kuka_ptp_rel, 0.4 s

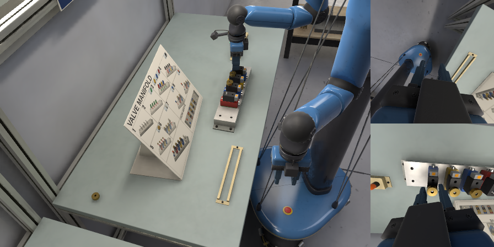R joints -5 -23 128 0 -106 -165, 290 -198 112, 0 0 -100, 18 98 0, 32. L joints 41 -11 125 0 -113 34, 284 393 140, 0 0 -100, 97 -26 0, 36. Torso joints 831. Base. Camera 564 875 953, -2 -68 -73, -99 12 -9

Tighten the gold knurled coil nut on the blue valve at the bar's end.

R: PTP_REL {A1 -0.02, A2 0.03, A3 -0.12, A4 -0.02, A5 0.08, A6 -0.19}
R: GRIP(0.4)
